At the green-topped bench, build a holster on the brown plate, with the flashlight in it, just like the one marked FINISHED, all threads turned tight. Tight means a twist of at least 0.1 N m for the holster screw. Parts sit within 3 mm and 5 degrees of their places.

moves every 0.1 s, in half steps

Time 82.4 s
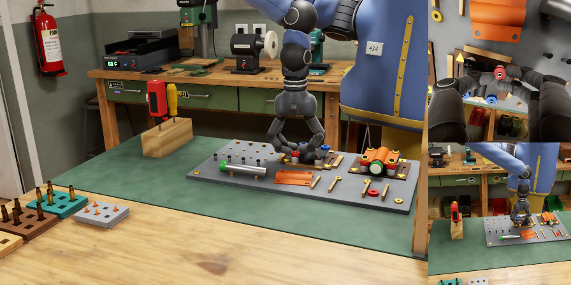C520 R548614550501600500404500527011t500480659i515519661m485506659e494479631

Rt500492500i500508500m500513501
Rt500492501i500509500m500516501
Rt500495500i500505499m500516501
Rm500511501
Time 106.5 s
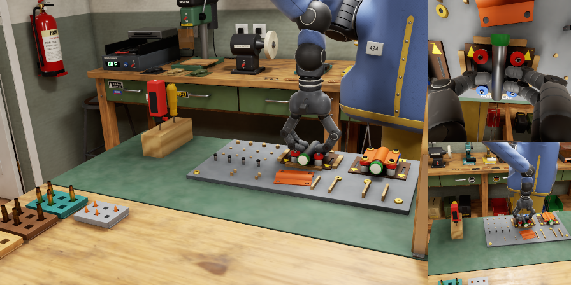C520 R558615554501600501411500546024t500472659i515520660m485518659e507463624

Rt500498500i500501500m500504501
R503488499m500504502
R501468496t500499500m500504502
R488460477t500503500i500502500m500503501e508480513
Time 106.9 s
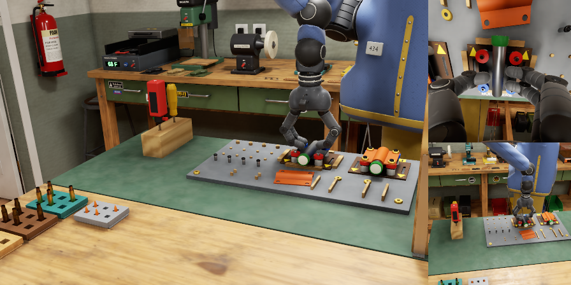C520 R558611553501600500411500546028t500471659i515520660m485522660e507461626

R470470444m500501500e511492493
R458486421t500504500i500502500e509508473
R457496419e507514466
R464504434
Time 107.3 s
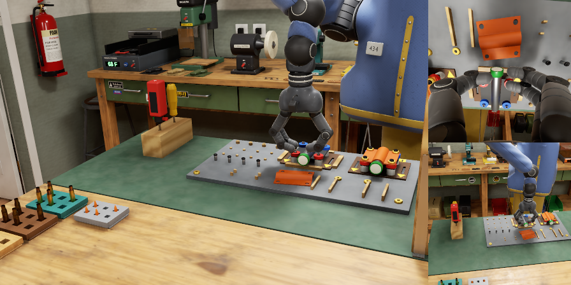C520 R550608539501600501411501546025t500475659i515522660m485523660e510461621

R476510457
R486510477497502501500
hold
R503498499
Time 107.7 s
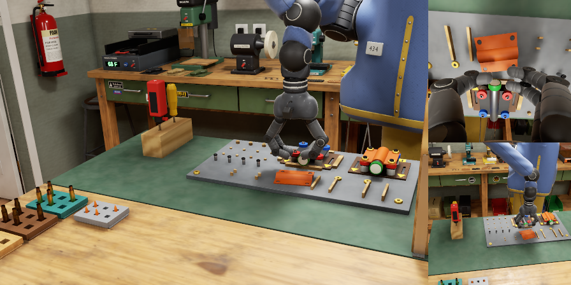C520 R545610533501600500411501546025t500475659i515523660m485523660e510464618

hold
hold
R504512499t500501500
R506526500501498503500
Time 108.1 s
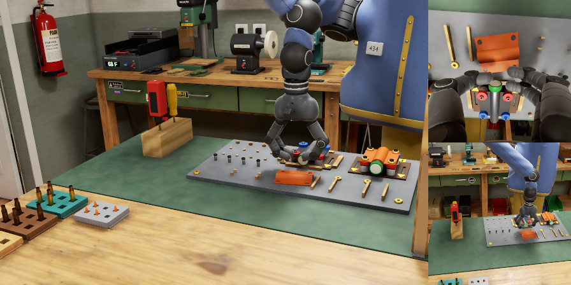C520 R546611532501600500411501546025t500475659i515523660m485523660e510464617

R504534499
R503532499499500502500
R502524501
R504516501
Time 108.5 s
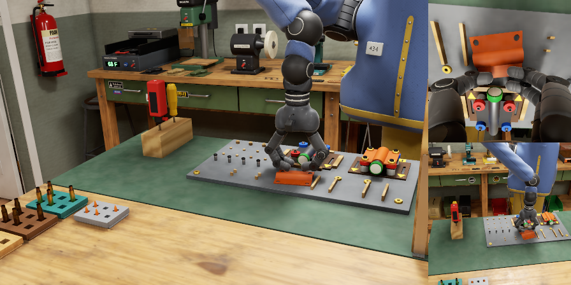C520 R546619532500600500411499546024t500476659i515523660m485523660e509468614

R504508501
hold
hold
R500498494
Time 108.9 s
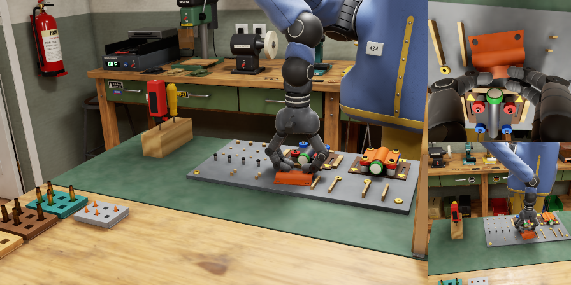C520 R546620532500600500411499546024t500476659i515523660m485523660e509469613

R498498487
R497498482
R496498480e504504489
R495498482e503504490
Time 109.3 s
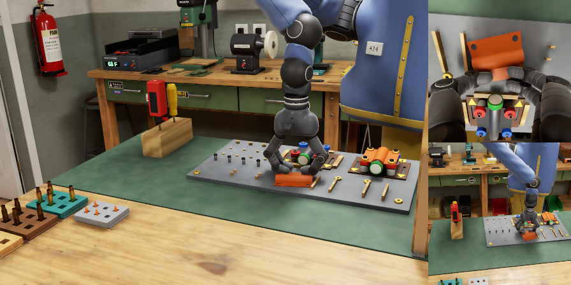C520 R544620529500600500411500546024t500476659i515523660m485523660e509470611

R498498487500500500500e500506494
R500494494e499504497
R503488499e499496504
R504472501e501488511
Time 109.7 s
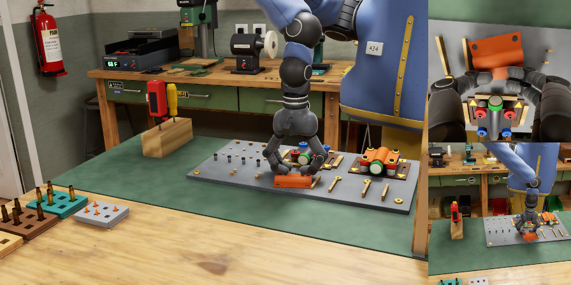C520 R544618527500600500411500546024t500476659i515523660m485523660e510469611

R503460499e504482514
R499462489e506484506
R497472482e507492498
R500486487e504498495
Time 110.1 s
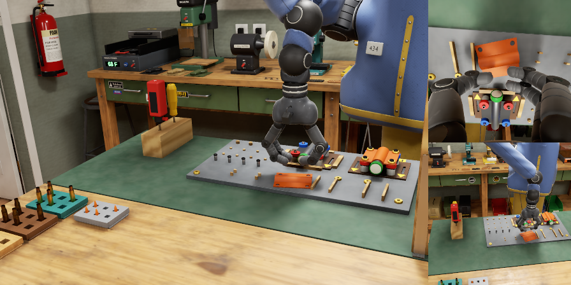C520 R543611525500600500411500546024t500476659i515523660m485523660e512465613

Re501502498
R503498499
hold
R502496501
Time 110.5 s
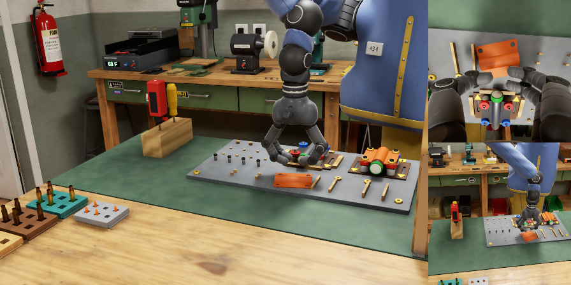C520 R543611525500600500411500546024t500476659i515523660m485523660e512465612

R502490501
R503484499
hold
hold
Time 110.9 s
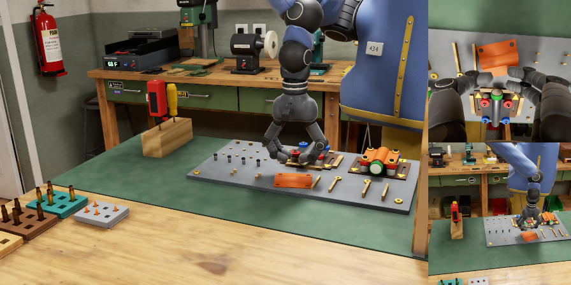C520 R543610525500600500411500546024t500476659i515523660m485523660e513464613

hold
Rt500499500
R504496501t500492507i500507506m500507506
Rt500473518i500528518m500528518
Rt500452519i500546519m500546519
Rt500446511i500553511m500553511
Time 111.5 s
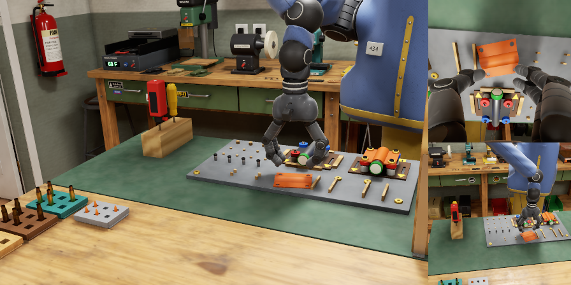C520 R543609525500600500411500546076t500450676i515548677m485549678e513464613

hold
hold
Rt500490498i500511498m500511498
Rt500494498m500507498
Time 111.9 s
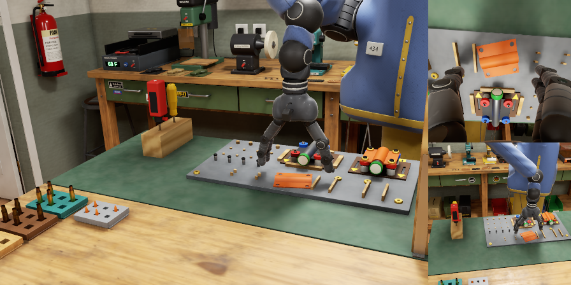C520 R543609525500600500411500546152t500412678i515585679m485586679e513464613

R503496499500506500500t500502499i500498499m500498499
R503490499500530500500t500511499i500489499m500489499
R501482498500556500500t500511499i500489499m500489499
R501482498500568500500t500510499i500489499m500490499e486514506
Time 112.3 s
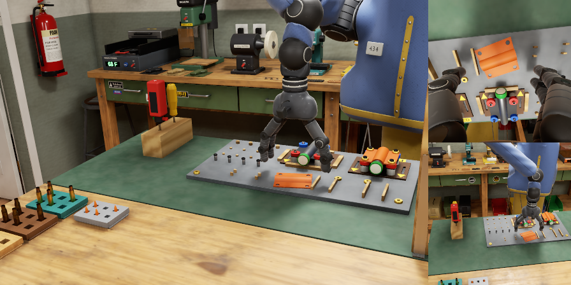C520 R543607525500600500424500565138t500419677i515579678m485579678e511465614

R501484496502570501500t500508500i500488500m500489500e487514502
R501484496502568501500t500507500i500487500m500488500e487518500
R502486494502568501500t500506500i500487500m500488500e487518500
R500488494502570501500t500506500i500487500m500488500e486520498
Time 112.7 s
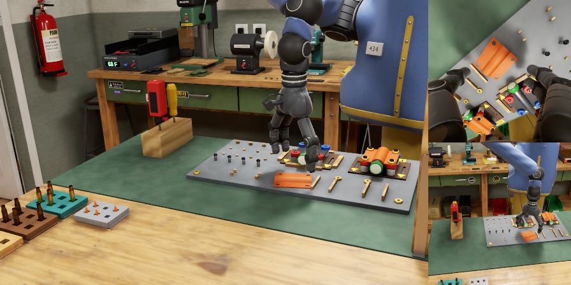C520 R543604524500600501468499595114t500428677i515564678m485565678e508468615

R499490489500568500500t500507500i500487500m500488500e487522496
R499492485500566500500t500508499i500487500m500488500
R497494484502562501500t500509500i500488500m500488500
R499496489502538501500t500510500i500495500m500495500
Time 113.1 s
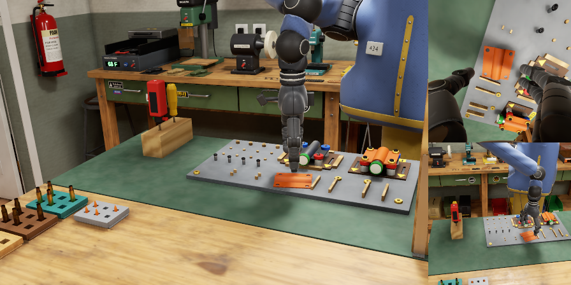C520 R542603521501600502518498598091t500437676i515549678m485551678e506473614

Rt500510500i500496500m500495500
Rt500510500m500496500
Rt500510500m500496500
R504498501t500501500i500497500
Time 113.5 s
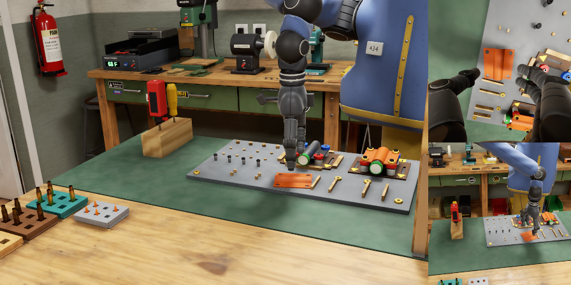C520 R542603521501600502523498597074t500449677i515545678m485546678e506473614

Rt500505500i500494500m500493500
Ri500499500m500499500
Rt500506500i500498500m500497500
R503502499t500502500i500503500m500502500
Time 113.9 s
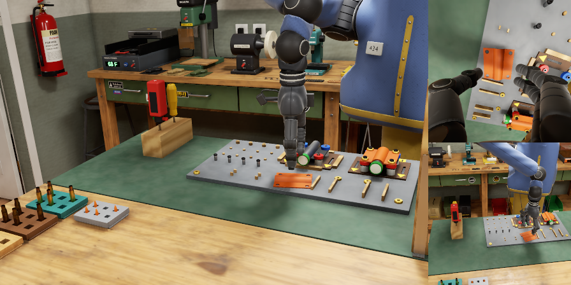C520 R542603521501600502523498597066t500454677i515542678m485543678e506473614

R504518499m500502500
R504536499
R504546499499500502500
R504544501
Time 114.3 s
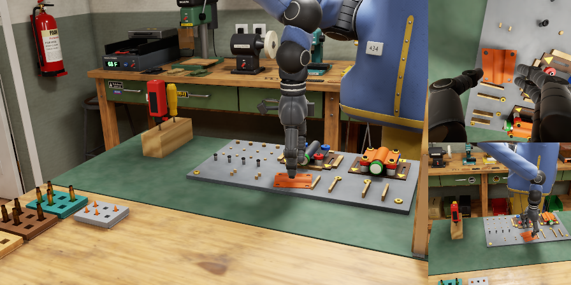C520 R542610521501600502523498597067t500455677i515544678m485544678e504478611

R504534501e495520490
R502522501
hold
hold
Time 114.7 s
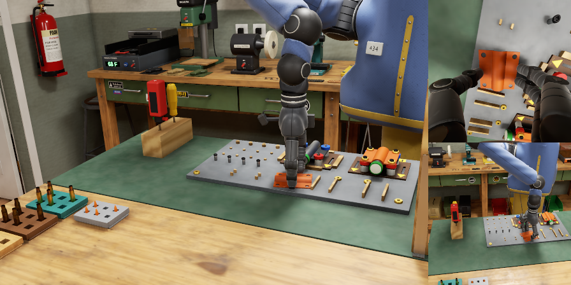C520 R542616521500600502523498597067t500455677i515545678m485544678e504480610

Rt500499500
hold
Rt500505500i500495500m500495500
hold
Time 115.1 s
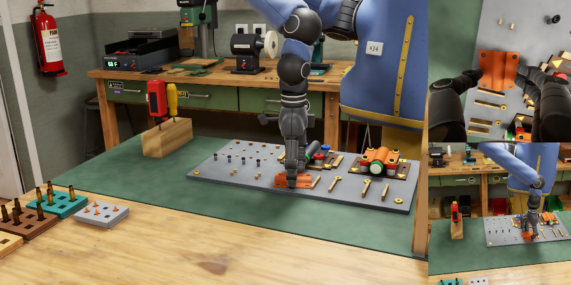C520 R542616521500600502523498597064t500456677i515543678m485542678e504480610

Rt500505500m500495500
Rt500505500i500495500m500495500
Rt500505500i500495500m500495500
Rt500505500i500500501m500499500
Rt500503500i500499500m500498500
Rt500506498i500496499m500496499
Rt500508498i500493499m500493499
hold
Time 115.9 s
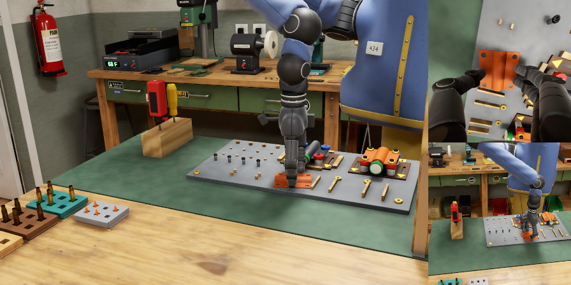C520 R542616521500600502523498597057t500460677i515540678m485540678e504480610

R504496499500498500500
R504480499500494500500
R505460504500486500500
R512438516500468500500
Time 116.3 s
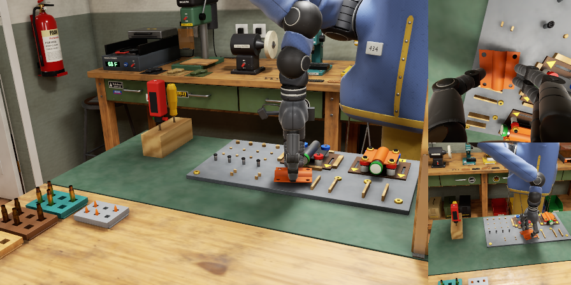C520 R542610522500600502514498599057t500460677i515540679m485540678e505478611

R519430531500448500500
R527442546500438500500e514442540
R530460556500434500500e512448542
R531474560500432500500
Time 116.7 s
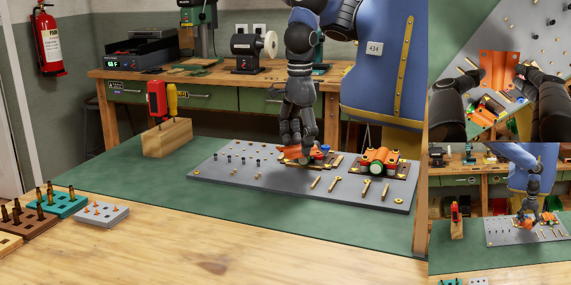C520 R548599532499600501467499594057t500460677i515540679m485540678e508465620

R532484563502432501500
R534492565502432501500
R536498564503434499500e502478532
R536510564503438499500e500484527
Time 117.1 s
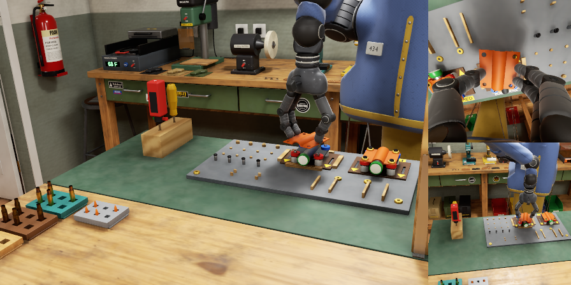C520 R555598547499600501424498566057t500460677i515540679m485540678e509458628

R534522559502448501500e493498517
R522530536500466500500e489510501
R510530516501482498500
R505518504503492499500
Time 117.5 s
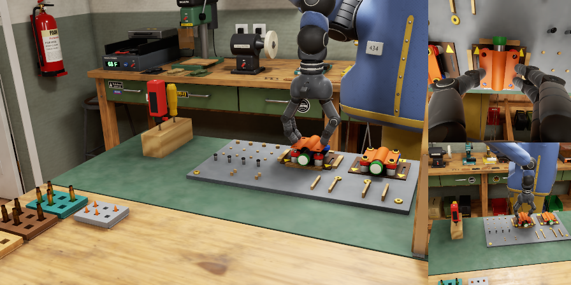C520 R558605554499600501411499546057t500460677i515540679m485540678e508458629

hold
hold
hold
R502502501498500499500
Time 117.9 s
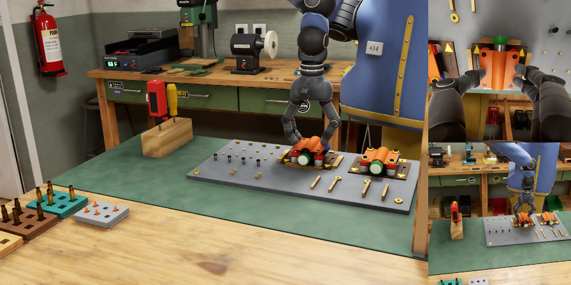C520 R558605554499600501411499546057t500460677i515540679m485540678e508459628

R502508501498498499500
R502510501
R503508499
R503504499
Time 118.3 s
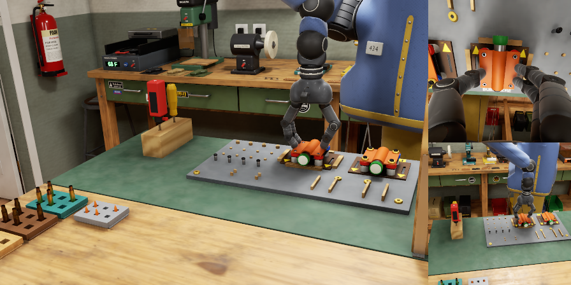C520 R558608554499600501411499545057t500460677i515540679m485540678e507460628

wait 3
Ri500494499
Rt500503499i500498499m500498499
Rt500496500i500504500m500504500
Rt500491500i500507500m500507500
Ri500508500m500508500
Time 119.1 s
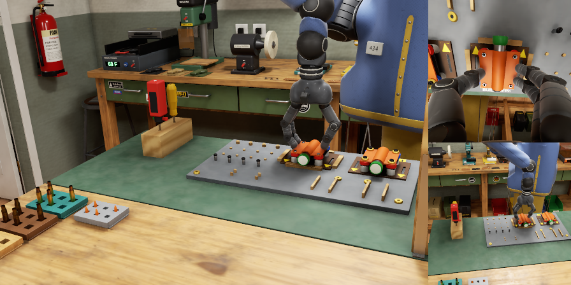C520 R558608554499600500411499545063t500457677i515542678m485542678e507461628

Ri500505500m500505500
hold
hold
R504494499
R504484501
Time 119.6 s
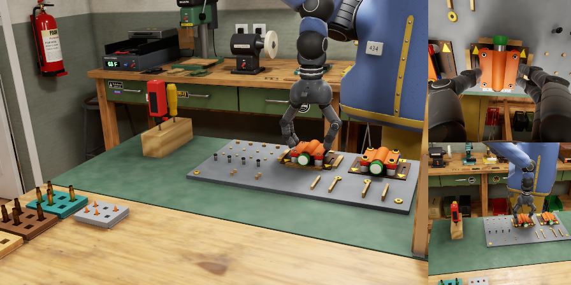C520 R558607554499600500411499545073t500451677i515547678m485547678e507460628

R502474501
R503468499
R504472499
R504484499
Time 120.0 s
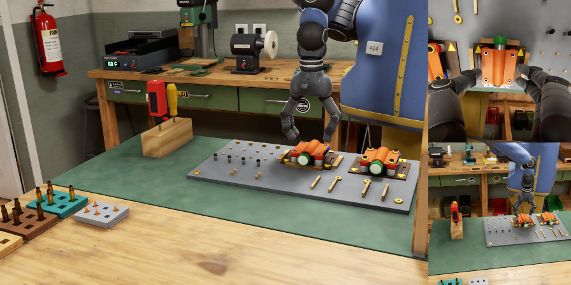C520 R558602554499600500411499545073t500451677i515547678m485547678e508457631

hold
hold
R502498501
Rt500499500i500501500m500501500
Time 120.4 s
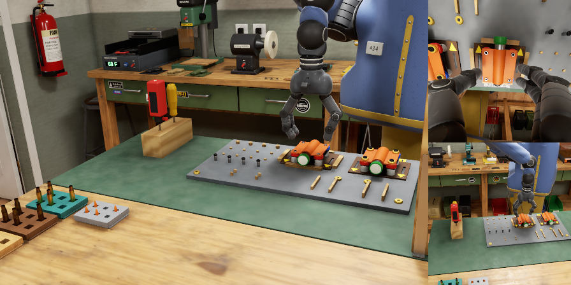C520 R558601554499600500411499545073t500451677i515547678m485547678e508457631

Rt500491503i500509502m500509502
Rt500478504i500524503m500524503
Rt500465501i500530501m500530501
Rt500470499i500529499m500529499
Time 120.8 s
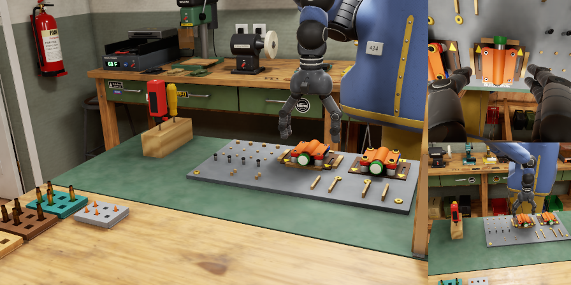C520 R558601554499600500411499545127t500423680i515573681m485573681e508457631

Rt500479497
Rt500490497i500513497m500513497
Rt500495498i500507498m500507498
Rt500498499
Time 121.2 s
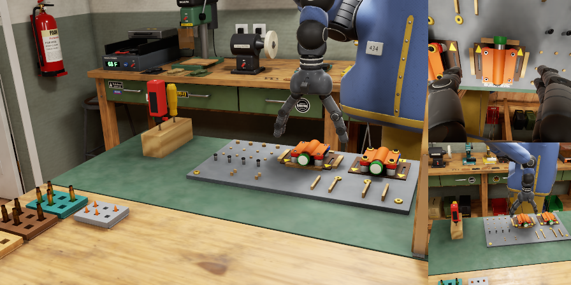C520 R558601554499600500411499545152t500408677i515589678m485589678e508457631

R504498493499502502500t500505500i500495500m500495500
R511498478499508502500t500512500i500488500m500488500
R520498458500518500500t500511500i500489500m500489500e513506464
R526498437500534500500t500510499i500490499m500490499e519512447
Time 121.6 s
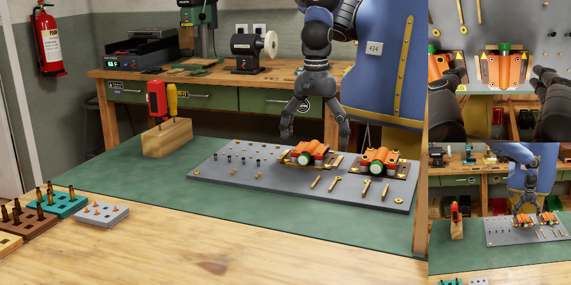C520 R561601547499600500416499554136t500420677i515578679m485578679e510457627

R532498420500548500500t500507499i500490499m500489499e521520433
R536498413498558499500t500506500i500489500m500489500e522526429
R536500415498560499500t500506500i500488500m500488500e522528431
R533502422498550499500t500507500i500488500m500487500
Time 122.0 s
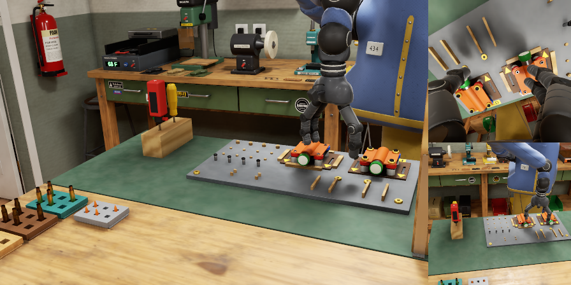C520 R568601529500600501446499584114t500428677i515564678m485564678e516462611

R527506435498538499500t500508500i500488500m500488500
R518512455498526499500t500508500i500488500m500488500
R512514475497514501500t500509500i500488500m500488499
R507508490497506501500t500509500i500488495m500488494
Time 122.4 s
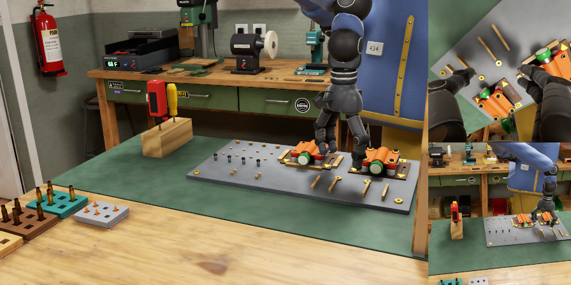C520 R571604520499600500462499592089t500438677i515550678m485549677e518467602

Rt500509500i500488490m500488489
Rt500510500i500487483m500487484
Rt500509500i500489487m500489488
Rt500511493i500490492m500490493
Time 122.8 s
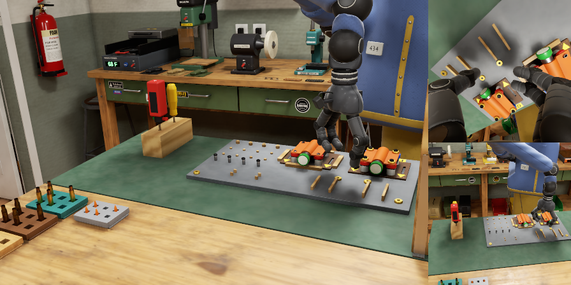C520 R571604520499600500462500592061t500450677i515533661m485532661e518467602

Rt500512488i500490498m500490498
Rt500512484i500494499m500494499
Rt500512488i500495500m500495500
Rt500510493i500496500m500497500
